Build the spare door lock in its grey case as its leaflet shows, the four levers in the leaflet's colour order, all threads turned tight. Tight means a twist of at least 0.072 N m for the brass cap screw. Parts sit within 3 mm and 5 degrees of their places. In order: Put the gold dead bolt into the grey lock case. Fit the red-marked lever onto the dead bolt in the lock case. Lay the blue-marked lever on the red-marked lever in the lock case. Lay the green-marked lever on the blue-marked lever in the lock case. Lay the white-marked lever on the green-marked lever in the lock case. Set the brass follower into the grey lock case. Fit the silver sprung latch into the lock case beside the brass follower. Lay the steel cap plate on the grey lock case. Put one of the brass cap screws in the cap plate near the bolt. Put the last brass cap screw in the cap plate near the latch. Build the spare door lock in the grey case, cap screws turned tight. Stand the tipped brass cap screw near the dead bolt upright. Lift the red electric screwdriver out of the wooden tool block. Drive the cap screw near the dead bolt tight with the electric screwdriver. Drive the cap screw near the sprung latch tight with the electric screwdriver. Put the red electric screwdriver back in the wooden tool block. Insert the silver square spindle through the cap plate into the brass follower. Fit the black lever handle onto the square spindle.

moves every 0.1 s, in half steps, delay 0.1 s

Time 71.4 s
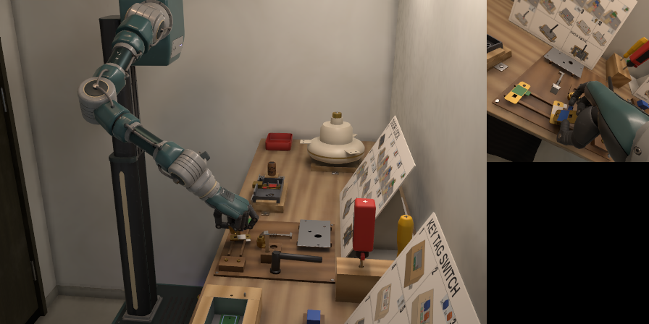C520 R494658567505598518599498484019t517524606i517570608m506545564r490543557l478541552e404578600

R500498507499538498500e489462485
R498498508499538498500
R501496509499538498500i500496498r500500501l500500501
R502498511502538499500t500504499i501495498
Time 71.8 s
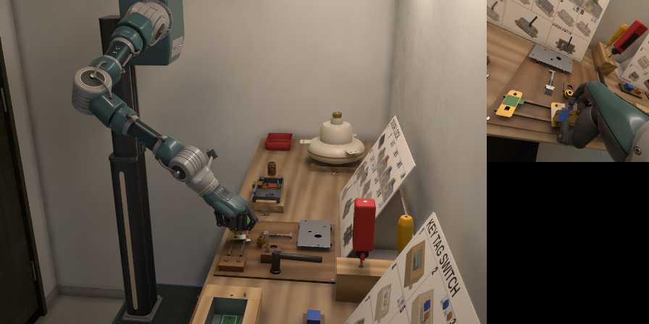C520 R494658567509598516591498459019t517524606i517570608m506545565r490542557l479541552e401570597

R502498511502538499500t499503499i500496499m500500499r499500500l500501500
R501498509500540500500t500503499
R500496507499540498500
R500498504499540498500i501496498l501499500
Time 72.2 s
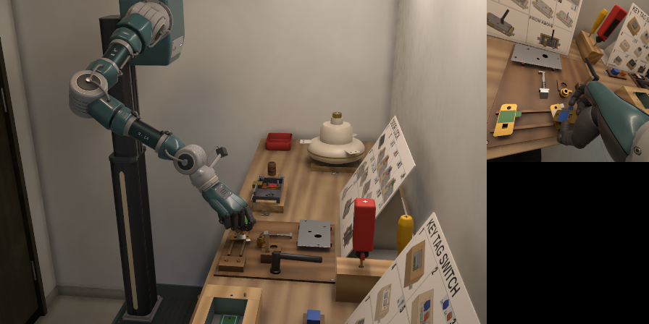C520 R494658568513598514577499436019t517524607i517570608m506545564r490542558l478542552e397576601

R500500504498538501500m500500501
R502500503498538501500
R501498506498538501500t500504498
R501498506499540498500e515548538
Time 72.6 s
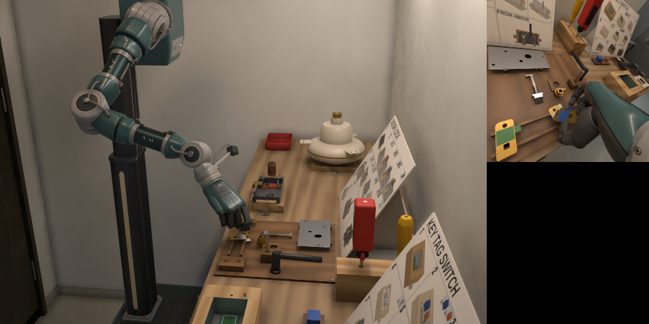C520 R495658569517598509557498418019t517524607i517570608m506545565r489542557l478541552e396590612

R501498506499540498500m500500499
R500500504500538500500t499503499
R501498506500538500500
R501500506498538501500t500503499
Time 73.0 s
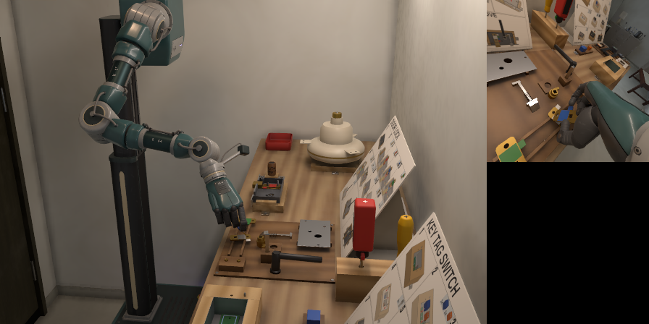C520 R495658569519598505532498405019t517524606i517570608m506545564r489542557l478541552e399600620

R500500507498538501500
R501500506500528500500l500501499
R500498504
Rm500500501l501500500
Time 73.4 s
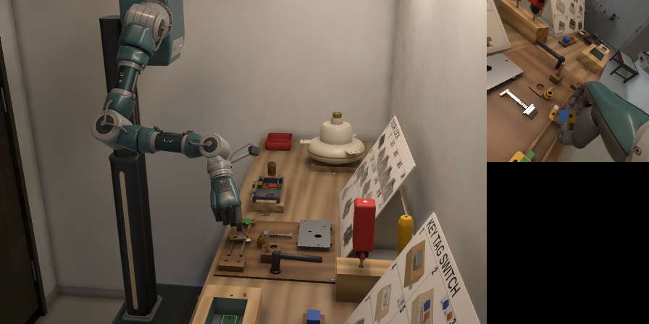C520 R495658570519598500508498400019t517524606i517570608m506545564r489542557l478541552e405607627

Rl501500501
hold
R499500503
R502502503499498503500
